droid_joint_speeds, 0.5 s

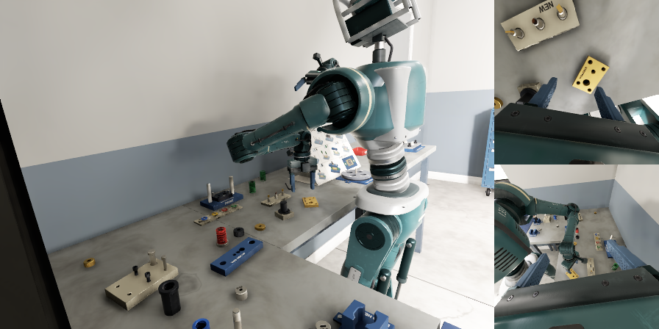R joints 57 36 -12 117 -65 91 -24, 358 -106 467, -5 90 -44, 99 11 11, 110. L joints 64 26 -94 121 -117 90 63, 297 47 77, 0 0 -100, -55 -84 0, 72. Torso joints 497. Base. Camera -344 925 461, 72 -65 -24, -69 -72 -8

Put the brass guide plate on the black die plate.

[0.00, 0.00, 0.00, 0.00, 0.00, 0.00, 0.00, 0.00, -0.05, -0.18, -0.12, -0.14, -0.09, -0.09, -0.32, 0.35, 0.000, 0.000, 0.000, 0.000]
